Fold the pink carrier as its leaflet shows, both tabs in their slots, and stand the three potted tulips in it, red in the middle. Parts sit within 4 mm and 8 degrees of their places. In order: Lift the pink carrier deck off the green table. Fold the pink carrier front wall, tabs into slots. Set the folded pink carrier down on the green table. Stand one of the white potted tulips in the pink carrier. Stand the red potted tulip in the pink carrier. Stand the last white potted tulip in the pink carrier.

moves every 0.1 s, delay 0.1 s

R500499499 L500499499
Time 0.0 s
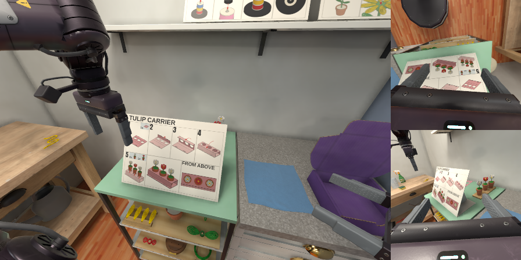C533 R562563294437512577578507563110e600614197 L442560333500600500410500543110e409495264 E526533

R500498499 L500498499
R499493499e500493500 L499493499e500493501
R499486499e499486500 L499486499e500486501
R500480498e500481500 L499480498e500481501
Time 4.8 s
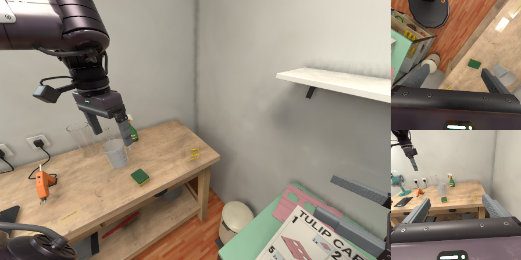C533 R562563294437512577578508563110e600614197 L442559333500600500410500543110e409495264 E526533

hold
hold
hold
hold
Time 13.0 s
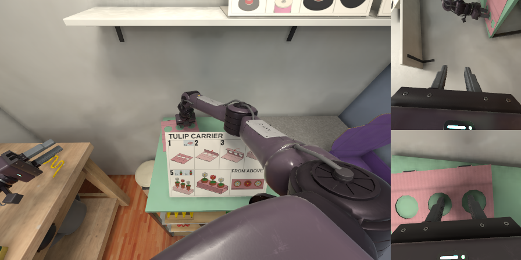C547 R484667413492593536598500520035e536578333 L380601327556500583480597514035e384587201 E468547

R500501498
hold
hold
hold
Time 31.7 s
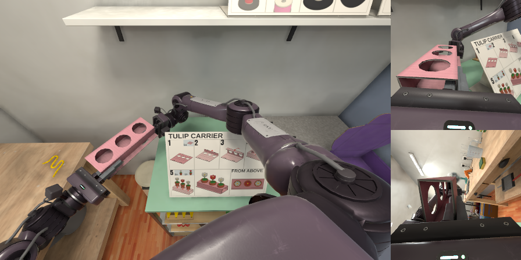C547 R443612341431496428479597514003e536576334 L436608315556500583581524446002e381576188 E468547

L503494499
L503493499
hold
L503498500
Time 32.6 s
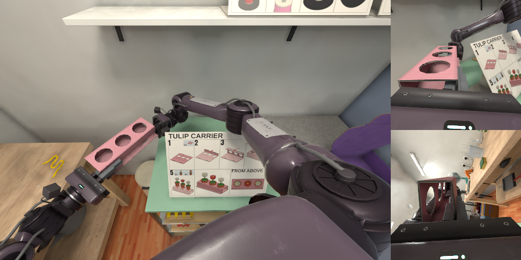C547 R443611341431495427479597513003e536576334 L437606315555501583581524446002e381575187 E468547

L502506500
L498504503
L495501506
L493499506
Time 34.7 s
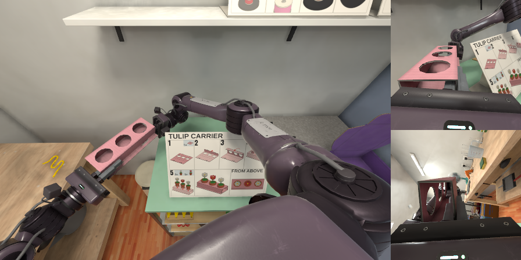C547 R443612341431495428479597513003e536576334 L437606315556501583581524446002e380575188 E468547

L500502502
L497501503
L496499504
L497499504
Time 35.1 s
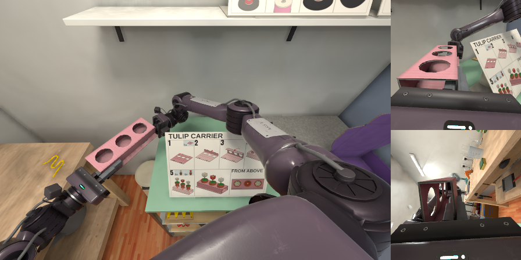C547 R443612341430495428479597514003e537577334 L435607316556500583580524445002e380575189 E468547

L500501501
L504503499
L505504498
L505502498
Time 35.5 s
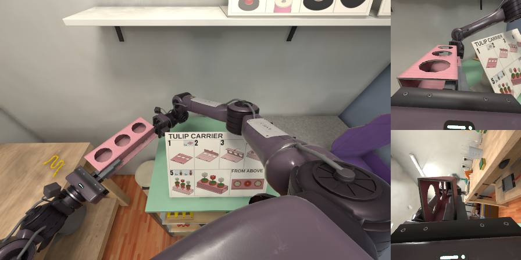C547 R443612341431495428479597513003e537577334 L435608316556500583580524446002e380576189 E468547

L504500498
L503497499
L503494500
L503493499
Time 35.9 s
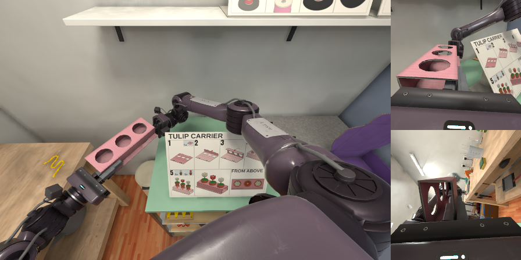C547 R443612341431495428479597513003e537577334 L436607315556501583581524446002e380575188 E468547

hold
hold
hold
L504499499
L505500498
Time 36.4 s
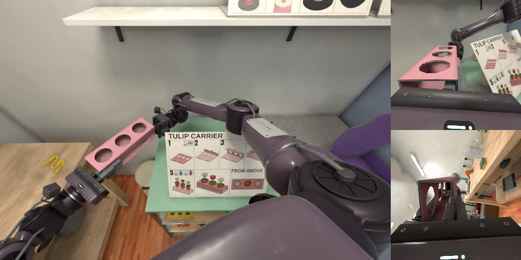C547 R443612341431495428479597513003e536577334 L436606315556501583581524446002e380575188 E468547

L504505499
L501508501
L497506504
L494501506
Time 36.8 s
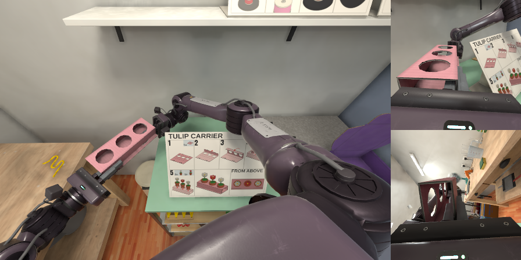C547 R443612341431495428479597514003e537577334 L436608315556500583580524445002e380576189 E468547

L492499507
L492499506
L496501503
L501503500
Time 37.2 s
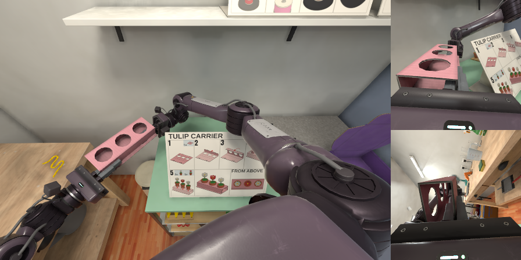C547 R442612342429496430480597514003e537577334 L434608317559500581579523443003e380576190 E468547

L503504498
L503504498
L502498499
L502493500
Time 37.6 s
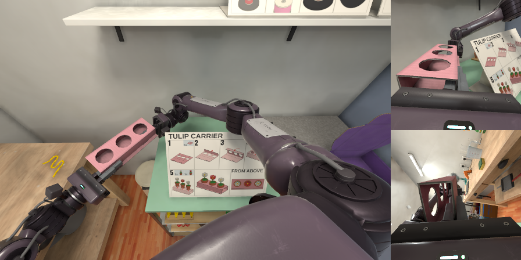C547 R443612341431496428480597514003e536576334 L435609316557499582580524444003e381576189 E468547

L502491501
L502491500
hold
hold
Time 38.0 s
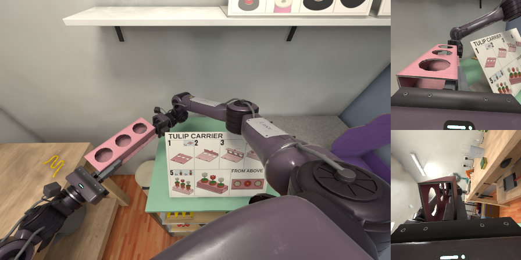C547 R443611341431494428479597512003e536576334 L435607315557503582580523444002e380574188 E468547

hold
R501499498500500500500
hold
hold
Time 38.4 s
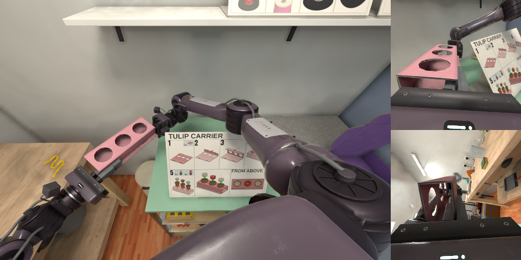C547 R443611341432494427478597512003e536576334 L436607315557503582580524445003e380574188 E468547

hold
R501500498500500500538 L501500501
L500502502
hold
L500500501
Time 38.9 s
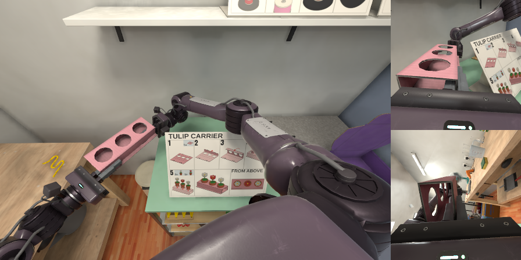C547 R443611341431494427478597513003e536576334 L435607316557502582580524445002e380575188 E468547

hold
R504499500500501500500
R511501509501501499500
R520503519
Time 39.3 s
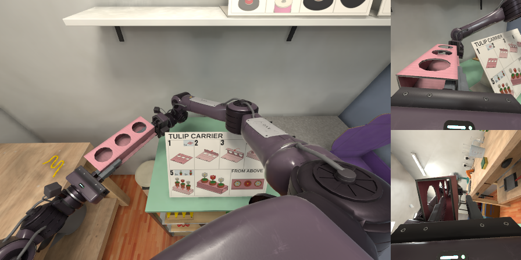C547 R444611342431494428479597513041e537575334 L435607316556501583580524445002e381576189 E468547

R528502527
R532500530501501499500
R529490524507504496500
R522482514513506493500
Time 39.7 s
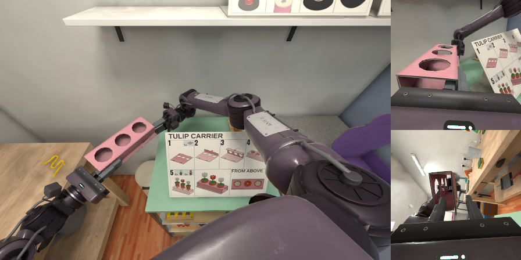C547 R455612354430498429481597515041e542569336 L435607316556501583580524445002e381576188 E468547

R514478503517507491500 L502499498
R508478495518507491500
R503479491520507490500
R499481489521508489500e539501491
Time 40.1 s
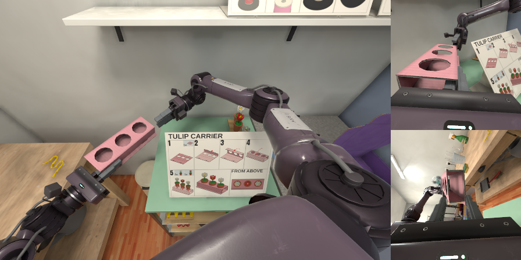C547 R460603355424525440497591541041e562569335 L435607316556501583580524445002e380576188 E468547

R496481489522509489500
R495482487522510489500
R493485485522510489500
R491489484522509489500
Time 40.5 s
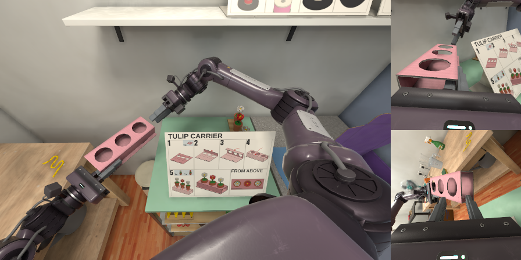C547 R458595351424554464519571568041e574565332 L435607316556501583580524445002e380576189 E468547

R488494484522509489500
R486499484522509489500
R485503483522509488500
R484504482522509488500
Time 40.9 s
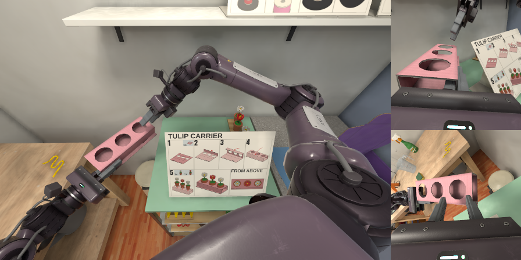C547 R453593344432574496539540583041e568561335 L435607316556501583580524445002e380576189 E468547

R482505483522509489500e455483512
R482507485521509490500e451473510
R483511491516507492500e456473507
R485517500509503496500e471480503
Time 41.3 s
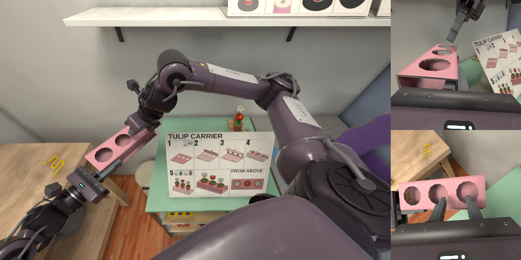C547 R445597337446579529554506584041e549552339 L435608316556501583580524445002e381576189 E468547

R488519506504501499500e485491501
R492516507e491501501
R496509504
R500504501
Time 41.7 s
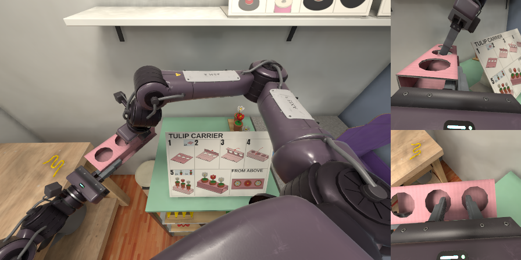C547 R439604339449579534556500583041e545550339 L435607316556501583580524445002e381576189 E468547

R501500499500500500500
R501499499
hold
hold
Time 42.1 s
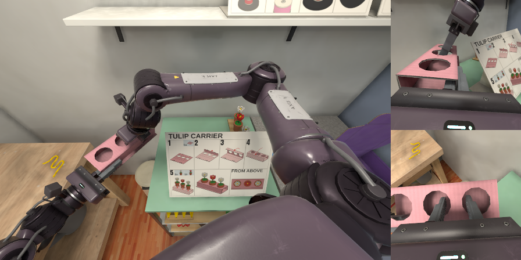C547 R439605340449579534556500583041e544550339 L435607316556501583580524445002e381576189 E468547

hold
R502499501 L501499500
hold
L501499500
hold
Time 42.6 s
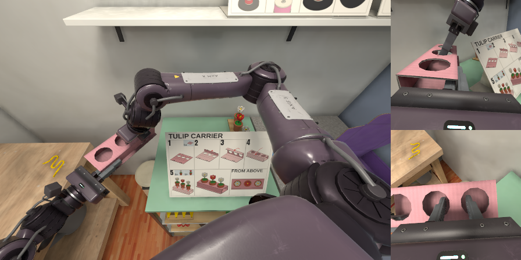C547 R439605340449579534556500583041e545550339 L435607316556501583580524445002e380576189 E468547

hold
R501499500500500500475
hold
R501499499
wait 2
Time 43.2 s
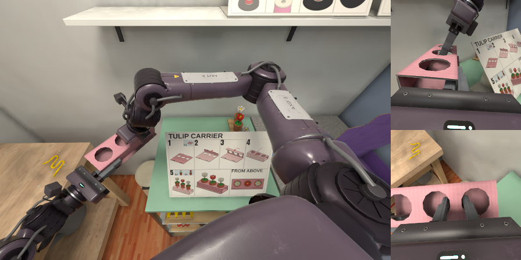C547 R438604340449579534556500583026e544550339 L435608316557501583580524445002e380576189 E468547

hold
hold
hold
L501499500500499500519
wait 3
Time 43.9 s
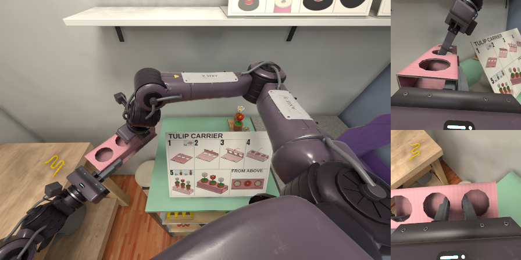C547 R439604340449579534556501583026e545550339 L435608316556501583580524445002e380576189 E468547

hold
hold
hold
hold
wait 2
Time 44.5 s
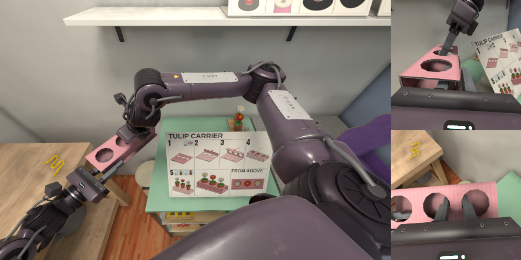C547 R439605340449579534556500583026e544550339 L435608316556501583580524445021e380576189 E468547

R503499502500501500500 L500499497
R510497513499504499500 L495500489
R519495526498508499500 L490500481
R527497536497511499500 L488500477
R534501543497513498500 L488499476
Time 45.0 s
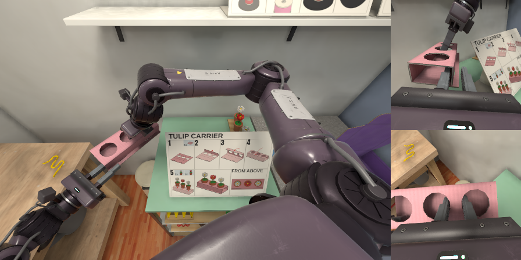C547 R444604348453580536562501578026e550549339 L432608311556501583580524446022e381571183 E468547

R537506544496513497500 L490500481
R537513542497513497500 L493500488
R536519539497513498500 L498500494
R536524536497513498500
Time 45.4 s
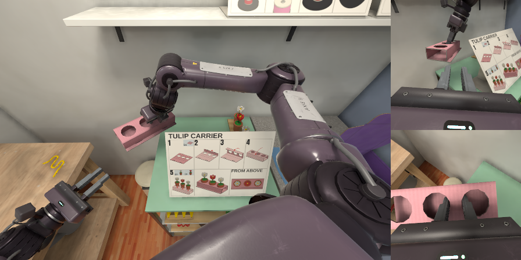C547 R459608367464584541577502564026e559551338 L427608304556501583580524446021e381567178 E468547

R535529533497513497500
R533532530497512498500
R531536527497512498500e504510498
R529540525497512498500e500510499
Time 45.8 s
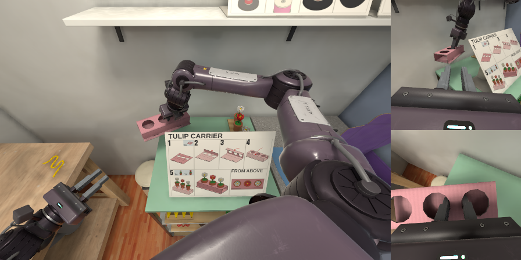C547 R474622382475587542588502548025e563556337 L427608303556501583580524445021e381567178 E468547

R525543522498512498500e497512500
R521546519498511498500 L500499499
R517548516497510498500
R513547513498509499500
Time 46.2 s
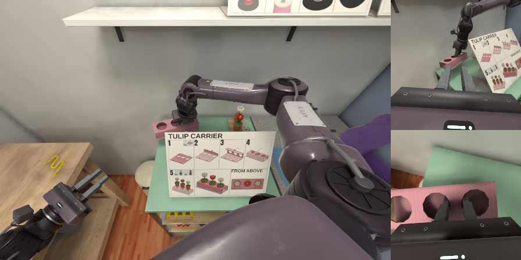C547 R484642392486590541595501531025e561562337 L427608303556501583580524445021e381567178 E468547

R508541509499507499500
R504532505499505499500
R502522502
R501514500500501500500
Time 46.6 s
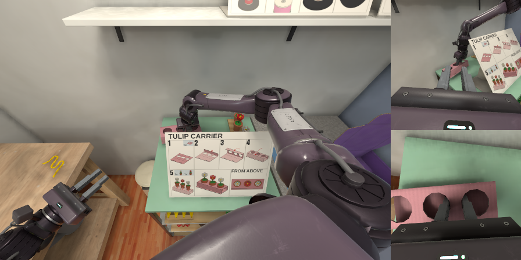C547 R487659396492591540598499522025e556569336 L427608303556501583580524445021e381567178 E468547

R501507499
R501502498
hold
hold
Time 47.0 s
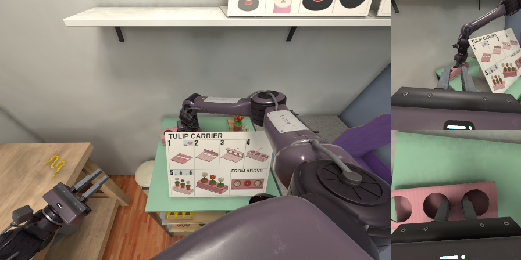C547 R487661396492591540598499521025e555569336 L427608303556501583580524446021e381567178 E468547

R501500500500500500500
hold
hold
R501499499
R501499499500500500500
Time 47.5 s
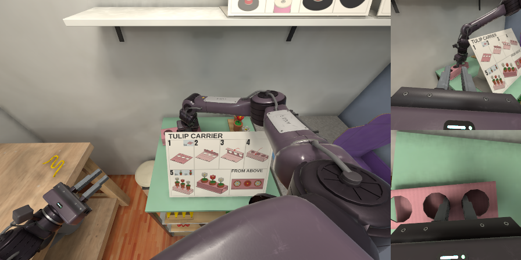C547 R487661396492592539598499521025e555569336 L427608303556501583580524445021e381567178 E468547

hold
hold
hold
R501499499500500500538
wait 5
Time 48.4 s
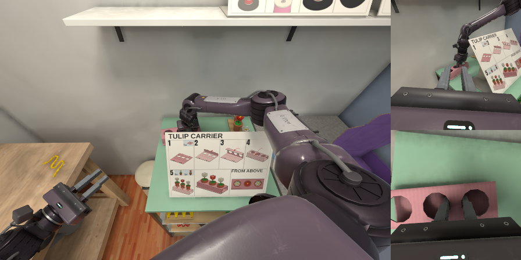C547 R487661396493592539598499521025e555569336 L427608303556501583580524445021e381567178 E468547

hold
hold
hold
hold
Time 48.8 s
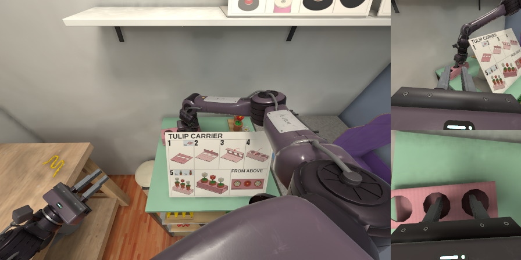C547 R487661396493592539598499521063e555569336 L427608303556501583580524445021e381567178 E468547

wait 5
R500491498501500501500
R500480497
R502469496
R505463495
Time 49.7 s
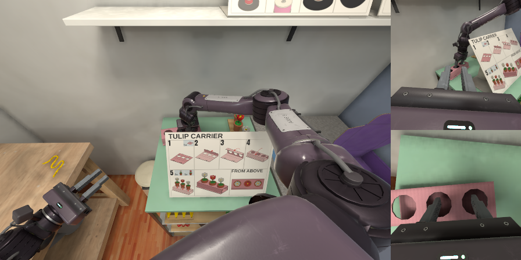C547 R487656395492591540598500521063e558566336 L427608303556501583580524445021e381567178 E468547

R513462494500502500500
R524466492499504500500
R536474490499505500500
R545484489499506500500
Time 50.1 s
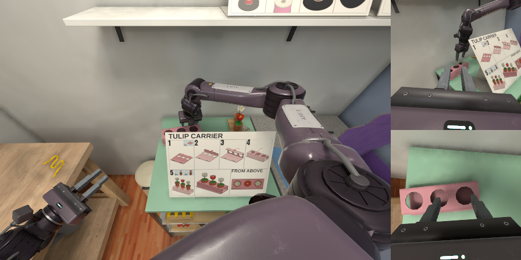C547 R495640393493591540598500518063e569560335 L427608303556501583580524445021e381567178 E468547

R549490489498507500500
R549491489498507500500
R549491489498507500500
R549492489498507500500
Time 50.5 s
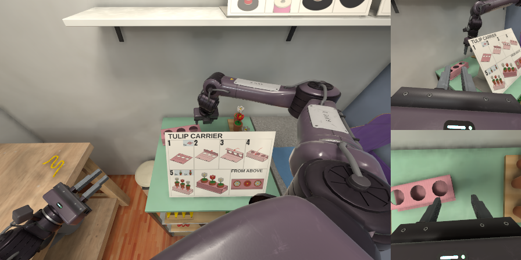C547 R516635388497592539600500507063e585558327 L427608303556501583580524445021e381567178 E468547

R549492489499507499500
R548491489499507499500
R548491489498507500500
R549491489498506500500
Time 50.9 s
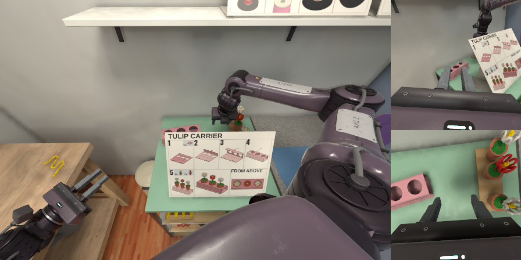C547 R537631384501593537600500496063e598555317 L427608304556501583580524445021e381567178 E468547

R548491489499506500500
R545491489499507500500
R539492491499506500500
R532494492499504500500
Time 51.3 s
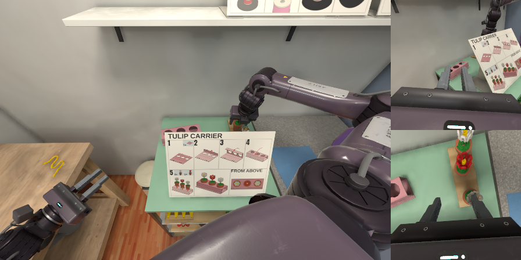C547 R557628380505594535599500487063e608551305 L427608304556501583580524445021e380567179 E468547

R519496495499503499500
R507498497
R500499499500500500500
hold
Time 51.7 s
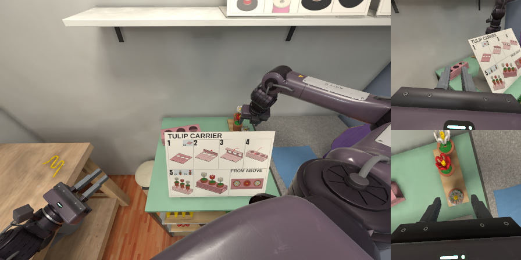C547 R564627378506594533599499483063e610551302 L427608304556501583580524445021e380567179 E468547

R500500498500500500511
R500509498
R500522499
R500533500
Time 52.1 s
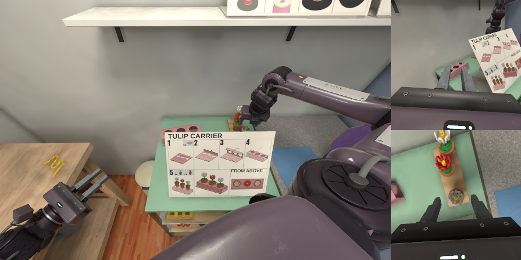C547 R564630378506594533599500483063e609551303 L427608304556501583580524445021e381567179 E468547

R499538500
R499537500501500500500
R499531500
R501523499
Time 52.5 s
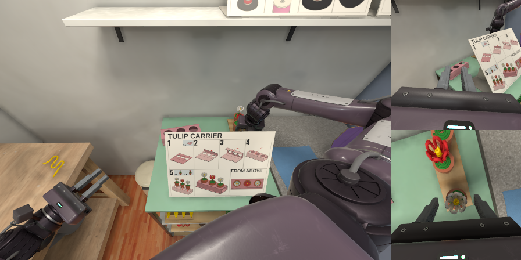C547 R564646379506594534599499483074e607553306 L427608304556501583580524445021e381567178 E468547

R500516499
R500509499
R500502499
hold
